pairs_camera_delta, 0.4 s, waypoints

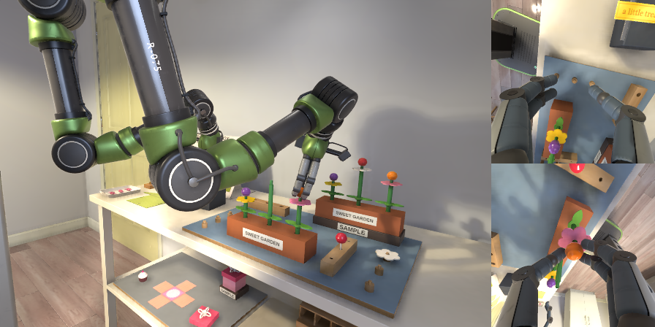R 137 66 690, -26 94 20, -17 16 -97, 19, tips 0 -19 146, 12 20 147, -12 16 147. L -122 41 900, -10 98 20, 51 -12 85, 47, tips 0 33 145, 12 -31 147, -12 -32 147. Camera 1114, 3 -99 -16

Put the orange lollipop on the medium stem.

R: position x=+9 y=-23 z=-5 grip=+17 thumb thumb_x=+0 thumb_y=-10 thumb_z=+0 index index_x=+0 index_y=+10 index_z=+0 middle middle_x=+0 middle_y=+12 middle_z=+0 | L: position x=+0 y=+0 z=+0 rotation rx=+0.9 ry=+0.0 rz=+0.3 grip=+1 thumb thumb_x=+0 thumb_y=+0 thumb_z=+0 index index_x=+0 index_y=+0 index_z=+0 middle middle_x=+0 middle_y=+0 middle_z=+0
